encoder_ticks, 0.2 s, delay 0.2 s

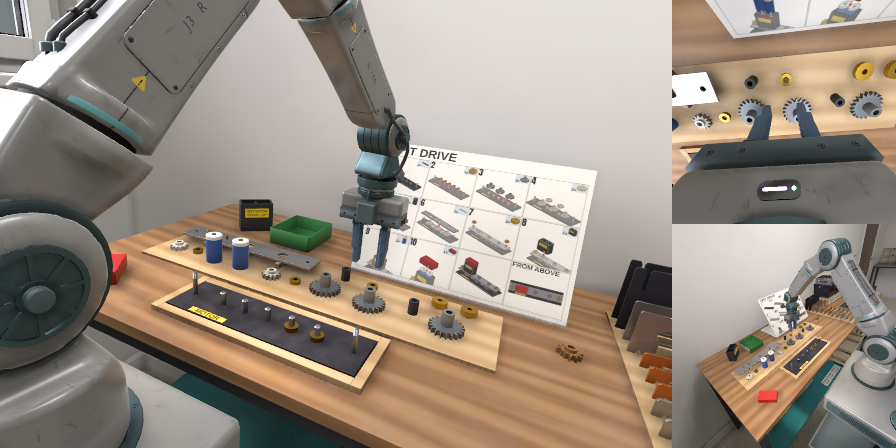R joints 7 35 -4 100 3 46 -13, 576 -96 931, 0 0 -100, 0 -100 0, 36. Torso joints 532. Base. Camera -69 -311 1220, 87 38 -32, 43 -90 9
2131,2446,1999,3181,2083,2567,1901,36,532,0,0,2048

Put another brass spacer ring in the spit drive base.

2137,2515,2003,3116,2086,2558,1898,36,532,0,0,2048
